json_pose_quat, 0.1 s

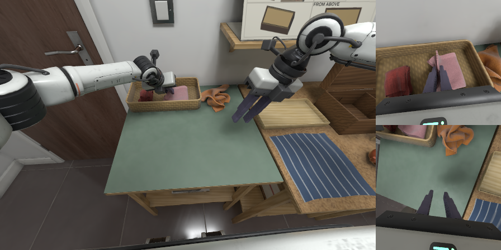R 448 -211 931, 9 26 -96, 10 -96 -25, 35. L 727 29 845, 58 -24 -78, -13 -97 21, 10. Base. Head -5 50. Camera 147 -7 1274, 64 -6 -77, -9 -100 0
{"right": {"position": [0.448, -0.211, 0.931], "rotation": [0.127, -0.990, -0.043, -0.050], "gripper": 0.035}, "left": {"position": [0.727, 0.029, 0.845], "rotation": [0.119, 0.942, -0.028, 0.311], "gripper": 0.010}, "base": [0.000, 0.000, 0.000], "head": [-0.088, 0.874]}

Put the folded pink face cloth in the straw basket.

{"left": {"position": [0.727, 0.039, 0.846], "gripper": 0.050}}
